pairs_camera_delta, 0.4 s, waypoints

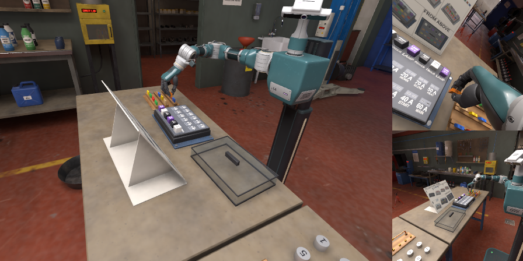R -139 -199 1123, -4 84 53, -89 21 -40, 4, tips 15 35 124, 24 53 126, 6 55 125, -10 43 56, -22 42 51. Base. Camera 545, 5 -85 -53

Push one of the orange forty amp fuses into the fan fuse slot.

position x=+67 y=+76 z=-115 rotation rx=-0.1 ry=+0.0 rz=-0.2 grip=-4 thumb thumb_x=+2 thumb_y=+15 thumb_z=-5 index index_x=-1 index_y=-8 index_z=-3 middle middle_x=+0 middle_y=-6 middle_z=-3 ring ring_x=+0 ring_y=+1 ring_z=+0 little little_x=+1 little_y=-1 little_z=+1 | base forward=+0 left=+0 turn_left=+0.0
